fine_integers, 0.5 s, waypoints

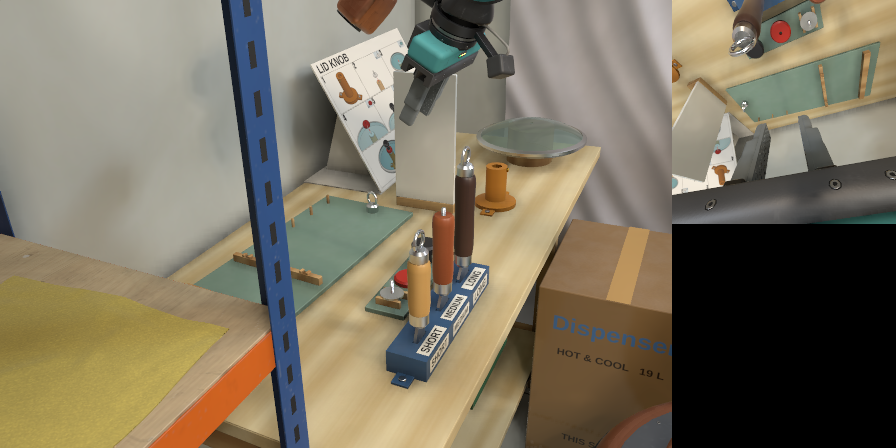R 529 217 290, 48 -2 -88, -9 99 -7, 32. Camera -19 897 545, 66 -61 -44, -70 -71 -6
52862,21657,28982,-1454,26430,-637,3217

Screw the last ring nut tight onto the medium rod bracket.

65332,14147,30159,-274,28224,-2033,3217
